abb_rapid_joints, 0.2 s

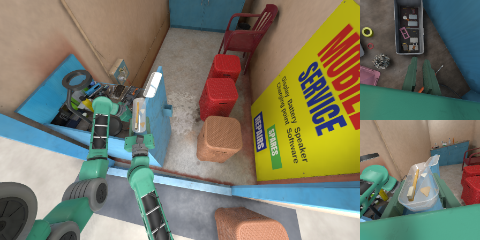R joints -67 -5 24 81 113 21 55, 332 363 254, 63 77 0, 77 -63 0, 58. L joints 51 -26 52 69 56 -100 -36, 372 528 45, 46 -12 -88, -26 -97 -1, 15. Torso joints 314. Base. Camera 248 43 758, 35 32 -88, 67 -75 0
T_ROB_R: MoveAbsJ [-66.6,-5.3,23.6,80.6,113.0,21.0,55.2], vmax, fine, tool0;
T_ROB_R: g_MoveTo 57.6;
T_ROB_L: MoveAbsJ [50.8,-26.1,52.3,68.8,56.4,-99.8,-35.6], vmax, fine, tool0;
T_ROB_L: g_MoveTo 15.0;
Set_torso [313.8];
Set_base [0.0,0.0,0.0];

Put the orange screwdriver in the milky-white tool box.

T_ROB_R: MoveAbsJ [-66.6,-5.3,23.6,80.6,113.0,21.1,55.2], vmax, fine, tool0;
T_ROB_R: g_MoveTo 46.0;
T_ROB_L: MoveAbsJ [52.4,-26.4,52.4,68.3,60.6,-106.7,-43.7], vmax, fine, tool0;
Set_base [0.1,0.0,0.0];
